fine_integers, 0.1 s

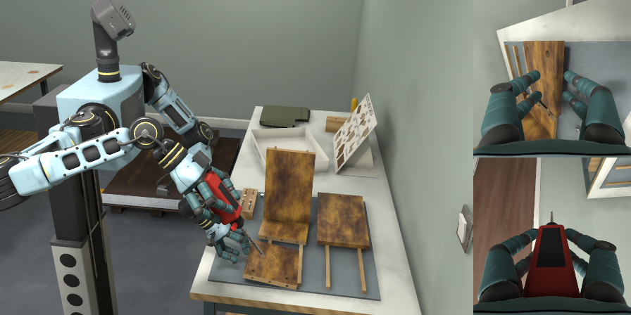R 462 -441 510, 74 -6 -67, 9 100 0, 35, tips 19 -26 129, 19 25 130, -19 25 130, -19 -25 130. L 444 -30 84, 71 -3 -71, -71 4 -71, 34, tips 18 25 131, 19 -25 131, -19 -25 131, -19 25 131. Base. Camera 596 -1281 1044, -12 89 -44, 99 14 1
46186,-44057,50999,1032,23046,-421,3476,1896,-2636,12906,1857,2460,12957,-1857,2498,13003,-1857,-2477,12975,44444,-3028,8382,-17217,18075,-7468,3387,1831,2490,13118,1857,-2518,13142,-1857,-2487,13069,-1857,2521,13103,0,0,0

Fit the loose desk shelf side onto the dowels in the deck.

46132,-44010,51076,1026,23046,-414,1978,1875,370,11697,1857,-2139,9860,-1757,-1911,10305,-1757,2020,10078,45001,-2937,6222,-17173,18102,-7543,3410,1831,2560,13119,1857,-2523,13137,-1857,-2493,13064,-1857,2457,13092,0,-13,-3
